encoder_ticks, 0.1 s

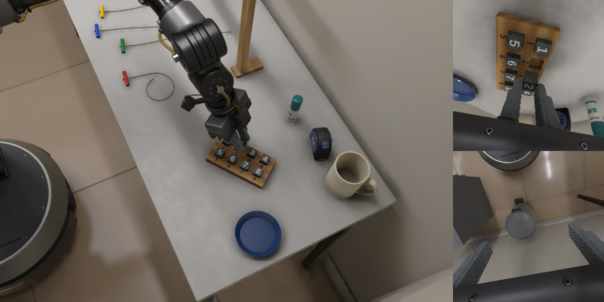R joints 140 -9 -113 85 -62 52 -172, 453 53 1053, 0 0 -100, 0 100 0, 110. L joints 12 98 -22 88 -60 -5 123, 412 747 828, 34 24 -91, -58 81 0, 19. Torso joints 593. Camera 802 468 1750, -37 23 -90, 44 90 5
3641,1944,767,3018,1346,2635,88,110,2185,3162,1796,3053,1368,1992,3447,19,593

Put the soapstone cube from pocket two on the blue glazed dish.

3640,1944,768,3020,1347,2633,89,110,2257,3040,1956,2999,1156,1875,3375,0,595
